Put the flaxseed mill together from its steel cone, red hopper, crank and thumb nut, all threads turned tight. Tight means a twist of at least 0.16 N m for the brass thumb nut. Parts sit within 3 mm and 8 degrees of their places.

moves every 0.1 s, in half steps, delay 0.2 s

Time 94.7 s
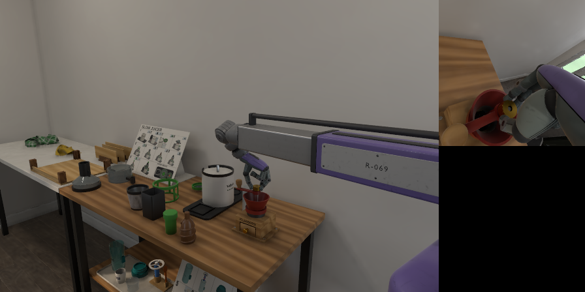C514 R534601513499600496600501494019t515529622i524564623m506564622r492529564l483531556e522549493

Rt500501500i500501500m500501500r500500501l499500500
Rt500499500r499500500l499500500
R503498499r500500499l501500500
Rt500499500i500501500m500501500r500500499l501500500
hold
Rt500495500i500505500m500505500r500500501l500500501
Rm500505500r499501507l500500506
Rt500497500r499501505l500499507
Rm501502500l500501507
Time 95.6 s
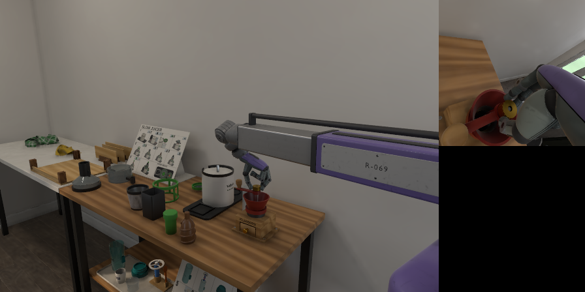C514 R534601514499600496600501495029t515525622i524569623m506569623r492529565l483530556e522549493

R503498499502486501500r500501507l500501505
R501498498502462501500r500501507
R501498498501436498500r500500505
R501498498501410498500r500501503l500501506
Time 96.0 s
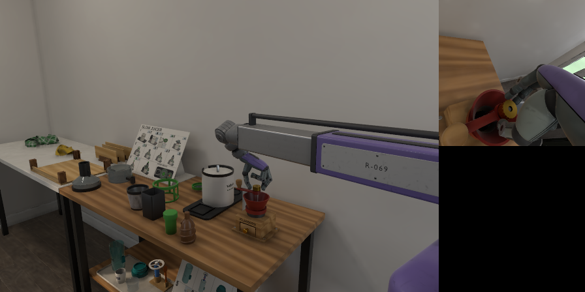C514 R534601514499600496600501502033t514523622i524571623m506571623r492530574l482531564e522549490

R501498498502394496500
R502496496504390497500
R502496496504390497500l500501501
R502496496503390499500
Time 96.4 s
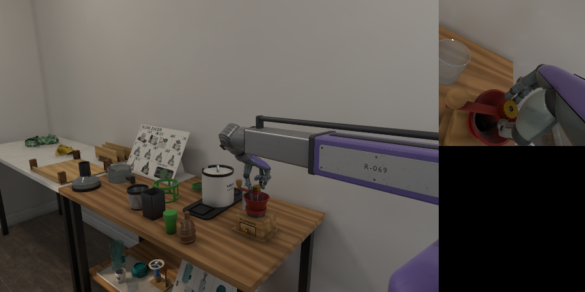C514 R533601514503600497579500562033t514523622i524571623m507572623r492531578l482532570e530550474

R501498498503388499500
R502498496504388500500
R504498497504390500500
R504498497503390499500
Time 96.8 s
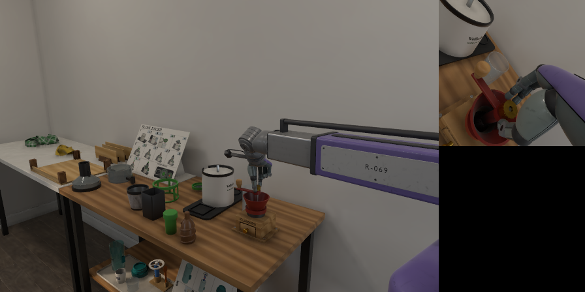C514 R533601514506600501511498599033t514523622i524571623m507572623r492531579l482532570e548550464

R503498499503390499500
R504496500502388501500
R504496500502388501500
R504496502500388500500
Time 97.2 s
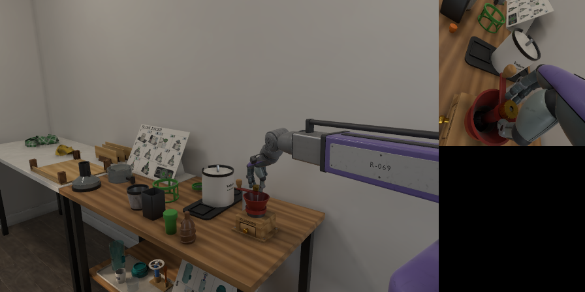C514 R533601513506600507438498578033t514523622i524571623m507572623r492531579l482532570e564550470

R502498501500388500500
R502498501500388500500
R503496499498390499500
R502496501499388497500
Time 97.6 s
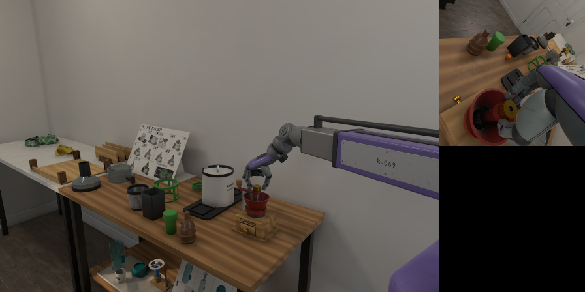C514 R534601513500599511400500501033t514523622i524571623m507572623r492531579l482532570e571550488

R502496501499388497500
R502498501499388497500
R502498501497398496500
R502496501497414496500
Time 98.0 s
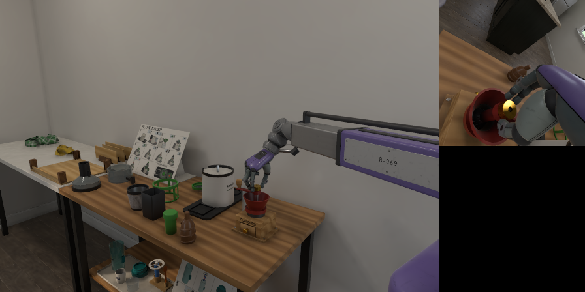C514 R533601513494599510423502436033t514523622i524571623m507572623r492531579l482532570e563549507

R503496499499440497500
R503496499499472497500
hold
hold
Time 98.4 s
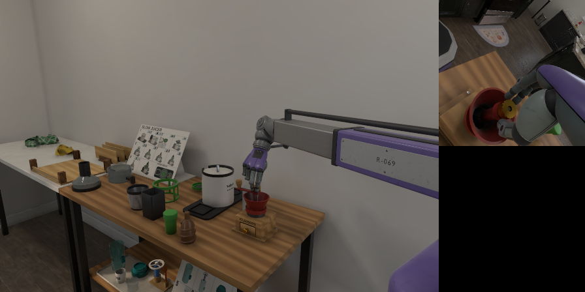C514 R534601513491599506466503406033t514523622i524571623m507572623r492531579l482532570e554549515

R501498498
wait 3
R501500498
hold
hold
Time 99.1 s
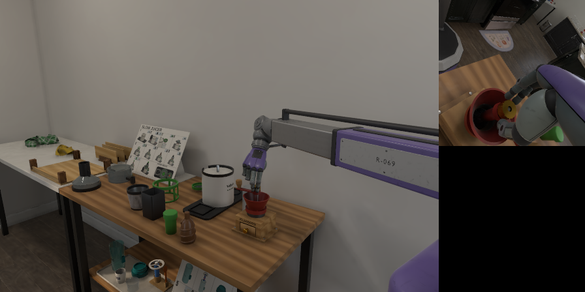C514 R534601513492600505467502406033t514523622i524571623m507572623r492531579l482532570e553549515

hold
Rt501504500i500497500m500497500
Rt501505500i500495500m500495500
Rt500505500i500495500
Rt500504500i500495500m500495500
Rt500499500i500495500m500495500
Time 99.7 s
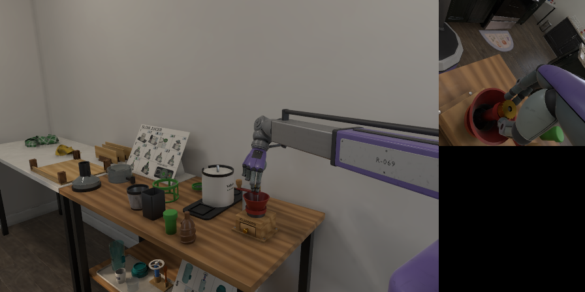C514 R533601513492600505467502406026t515526622i524568623m507568623r492531579l482532570e553549515

Ri500499500m500495500
Rt500505498i499497499m500499499
R503498499t501515496i499494499m499496498r500499497l500500498
Rt502521493i498489497m499491496r500499496l501499496
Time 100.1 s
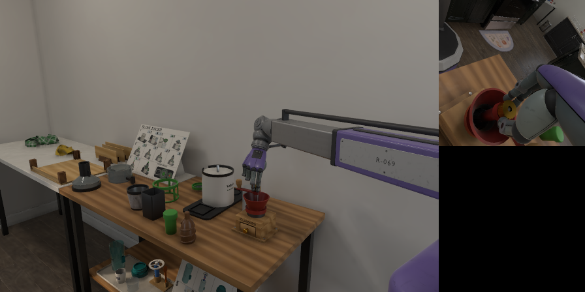C514 R533601513492600505467502406024t515526622i524565623m507564623r492531579l482532570e553549515

Rt503522493i498488497m499490496r500499496
R502496496499512502500i498487497m500490496r500499496l502499496
R502496496499536502500r500499496l501500496
R502496496499564502500r500499496l501500496
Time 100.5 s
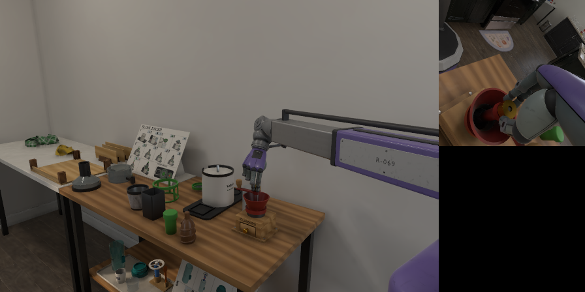C514 R533601513492600505464502407020t514528622i524564623m506563622r492530574l483531566e554549515

R502496496499590502500i498489497r500499496l501499496
R501498498500604504500t504522492r500499496l501500496
R501498498500610504500r500499496l500500497
R501496498499612506500r500499496l500500498
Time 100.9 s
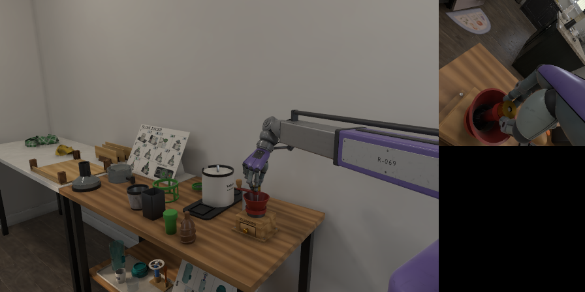C514 R533601513495600508425501433020t513528622i523563623m506563622r492529570l484531561e565550505

R501496498499610506500r500500496l500500498
R502496496500610504500
R502498496500610504500
R501498498500608504500t505521493i499488497r500500497
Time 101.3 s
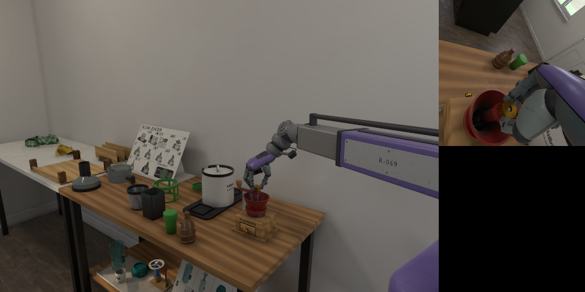C514 R533601514499600509400499506020t513528622i523564623m506563622r492528566l483531557e571550485

R499496497501610503500
R499496497501610503500
R499498497501610503500
R499498497501610503500t507520493m499489496
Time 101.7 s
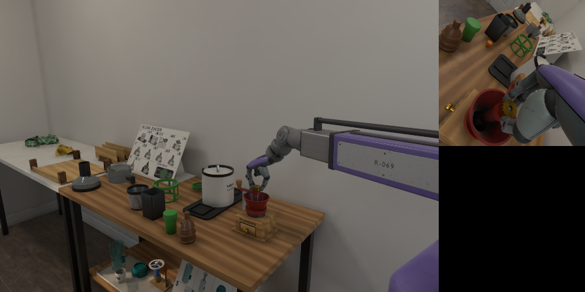C514 R534601513504600506433498574020t512529621i525564623m506564623r492528564l483531556e563550468

R498496499501610503500
R500496500501610503500
R500498500500610500500
R500498500500610500500
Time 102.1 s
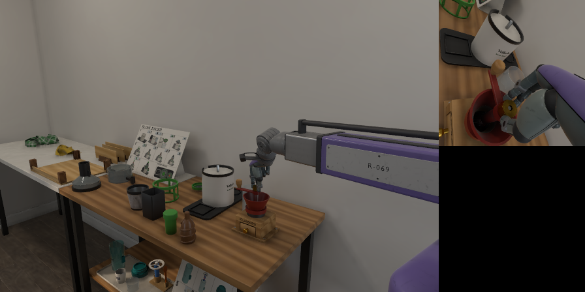C514 R534601513504600502505498600019t513530622i525564623m506564623r492528564l483531556e546550464

R499496502499610502500i497486496
R499496502499610502500
R499498502497610501500
R502496501497602501500
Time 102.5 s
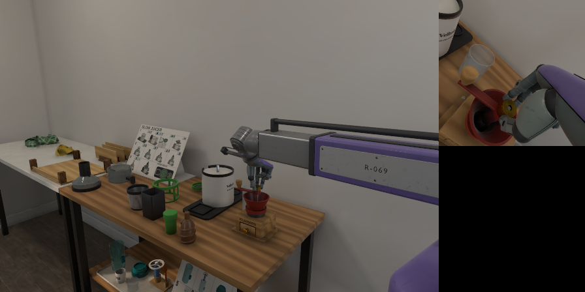C514 R534602513502600498574500568019t514529622i525565623m506563623r492528564l483531556e529550475

R502496501497586501500
R502496501497560501500
hold
hold
